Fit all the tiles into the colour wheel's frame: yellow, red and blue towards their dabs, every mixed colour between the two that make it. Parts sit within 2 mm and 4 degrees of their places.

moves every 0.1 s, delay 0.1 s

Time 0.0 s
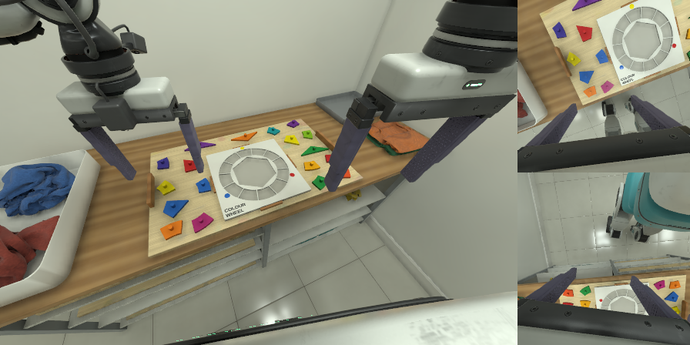C547 R545555296500600500401500485128e607476254 L451566311500600500599500515128e389509269

hold
B500500496
B500500485
B500500471
R501500500 B500500458
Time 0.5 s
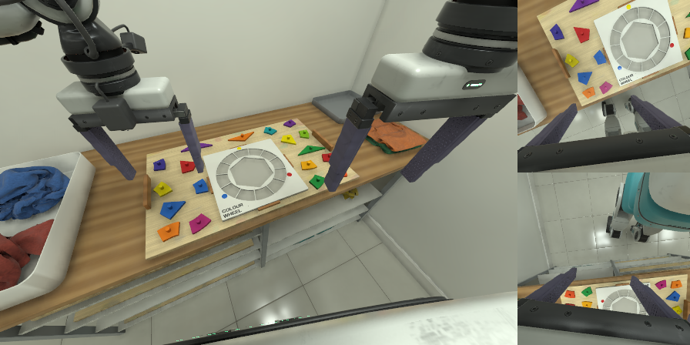C547 R545555296500600500401500485128e607476254 L451566311500600500599500515128e389509269

L502500500 B500500447
R501500500 B500500437
B500500431
R501500499 B500500429
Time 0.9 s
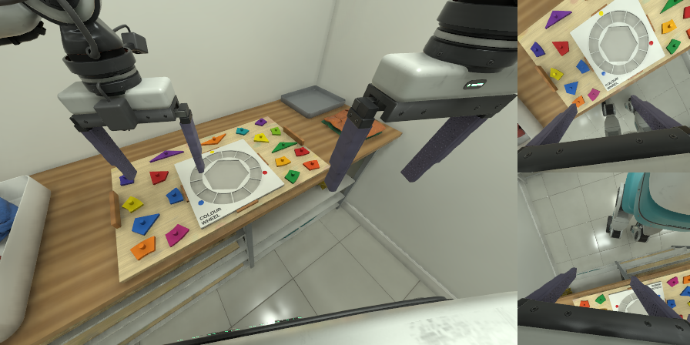C547 R545555296500600500401500485128e607476254 L451566311500600500599500515128e389509269

L500500501 B500500429
B500500432
L500500500 B500500438
B500500447
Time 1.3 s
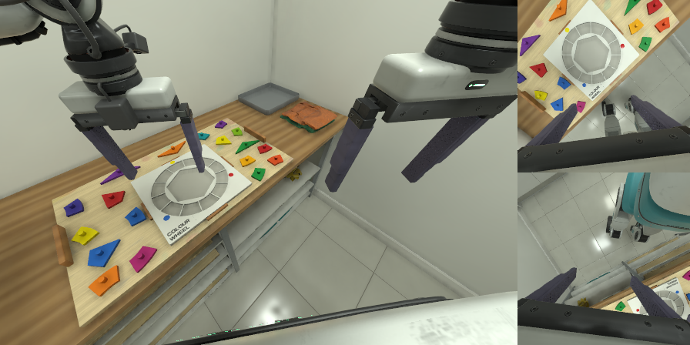C547 R545555295500600500401500485128e607476254 L451566311500600500599500515128e389509269

R499500500 B500500459
L499500500 B500500472
B500500486
R499500501 L498500499 B505500496
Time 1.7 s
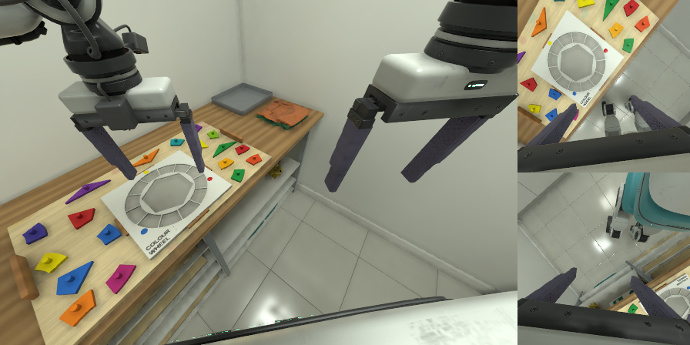C547 R545555295500600500401500485128e607476254 L451566311500600500599500515128e389509269

B517500501
B532500501
B545500500
B553500499
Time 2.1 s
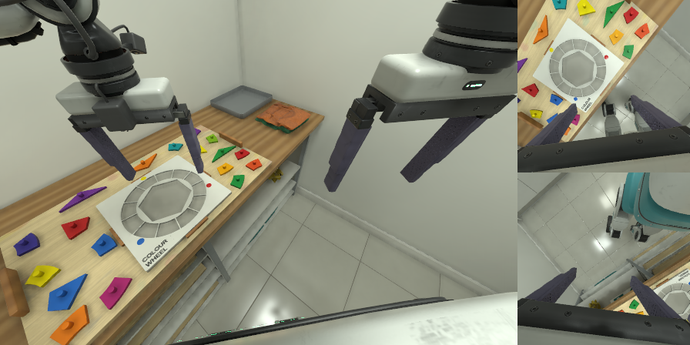C547 R545555296500600500401500485128e607476254 L451566311500600500599500515128e389509269

B555500499
B551500500
B543500500
B530500500
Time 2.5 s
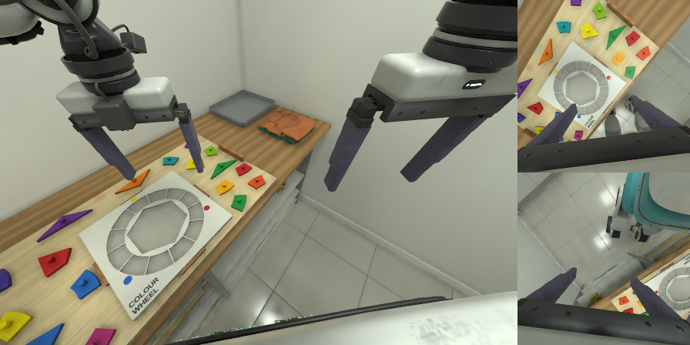C547 R545555295500600500401500485128e607476251 L451567310500600500599500515128e389509266

B514500500
B502500504
B498500514
B499500527
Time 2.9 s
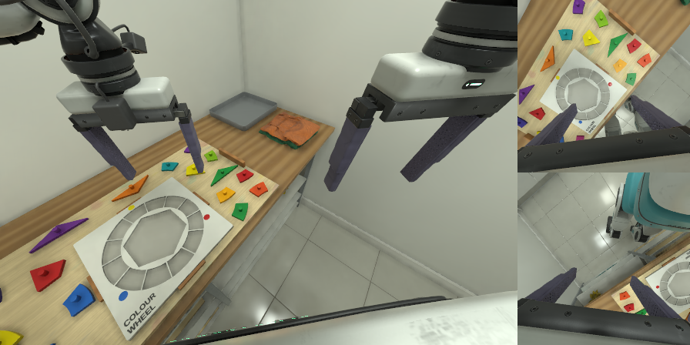C547 R545555296500600500401500485128e607476255 L451566311500600500599500515128e389509269

B500500540
R499500501 B500500551
L499500499 B500500560
R499500500 B501500566
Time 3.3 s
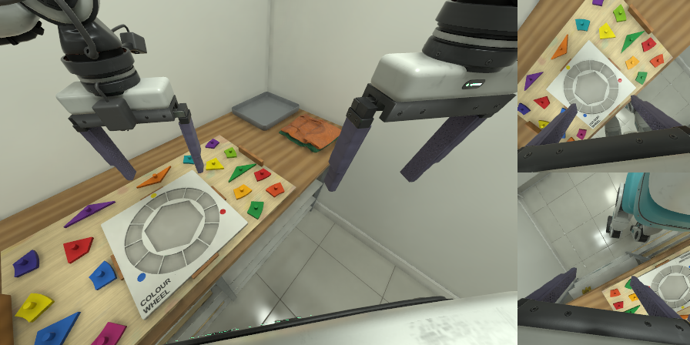C547 R545555296500600500401500485128e607476254 L450566310500600500599500515128e389509269

L499500500 B501500571
B500500574
B500500574
B500500571
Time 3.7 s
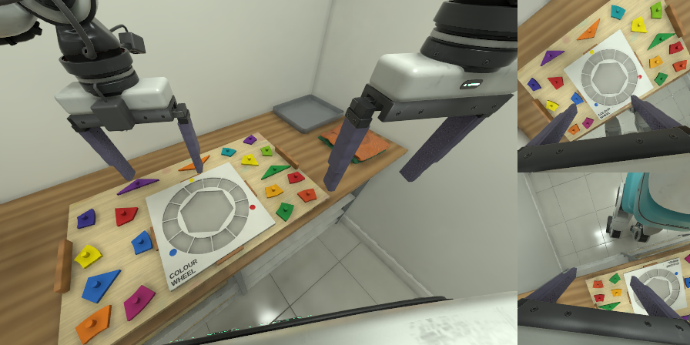C547 R545555296500600500401500485128e608476251 L450566310500600500599500515128e390509272

R500500500 B500500566
B500500559
B500500551
B500500540
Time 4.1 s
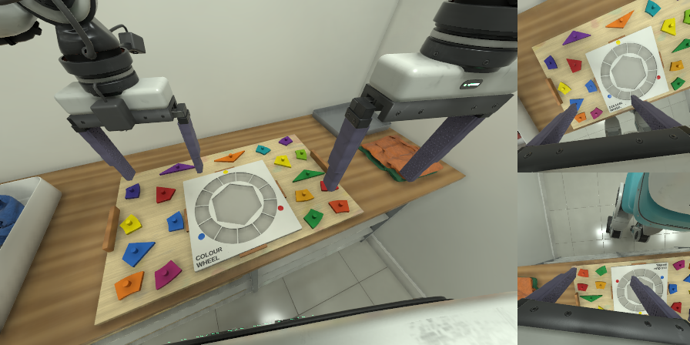C547 R545555296500600500401500485128e606476255 L450566310500600500599500515128e389509269

L501500500 B500500528
R501500500 B500500515
R502500499 L502500501
hold
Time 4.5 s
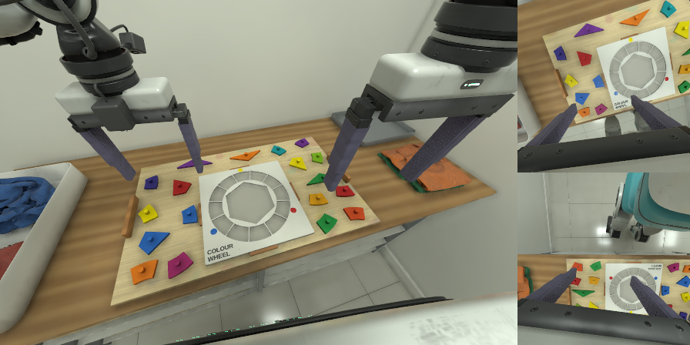C547 R545555296500600500401500485128e607476254 L451566311500600500599500515128e389509269

hold
L499500500
hold
hold
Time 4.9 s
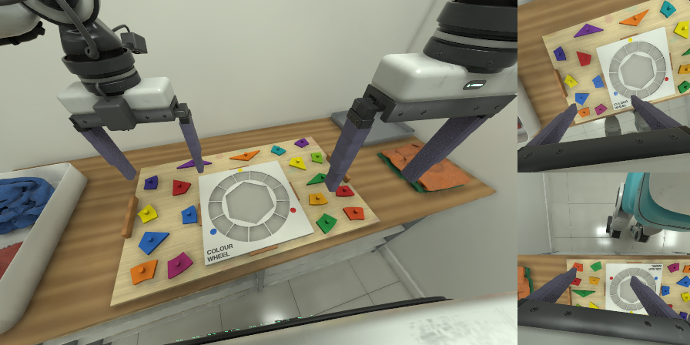C547 R545555295500600500401500485128e607476254 L451566311500600500599500515128e389509269

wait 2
R503499501500502500500
R508499504501505500500
R513498507502509501500
R518497509503512502500
